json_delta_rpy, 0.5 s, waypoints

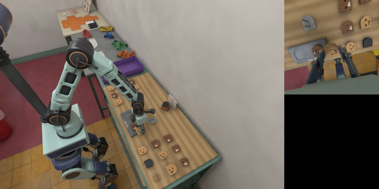R 407 -127 114, 0 0 -100, 0 -100 0, 54. Base. Camera 216 -612 995, 28 62 -73, 90 -44 -3

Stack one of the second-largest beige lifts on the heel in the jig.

{"arm": {"position": {"x": 7.2, "y": 74.3, "z": 0.3}, "rotation": {"roll": 0.1, "pitch": 0.1, "yaw": 0.0}, "grip": 0.32}}
